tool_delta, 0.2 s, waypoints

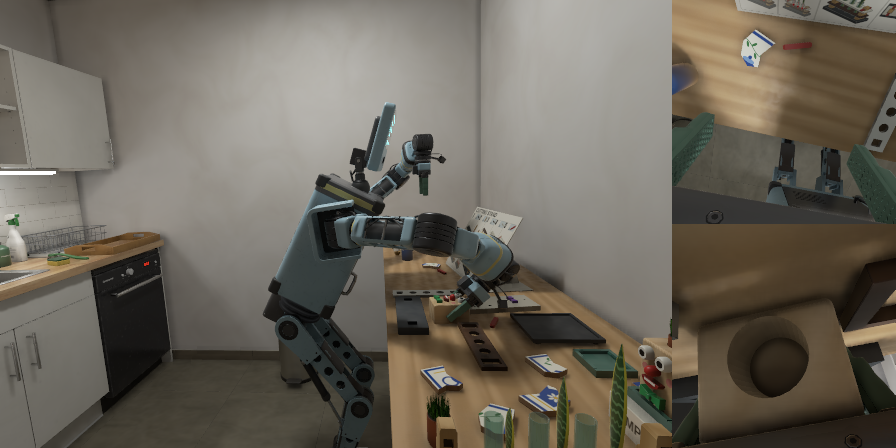R 312 426 1030, -76 64 4, -4 0 -100, 74. L 371 97 1541, 0 100 0, -11 0 -99, 110. Base. Camera 451, -1 14 99, 100 5 0

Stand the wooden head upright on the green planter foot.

R491500492500501501490 L500500500500500500500 B500500500
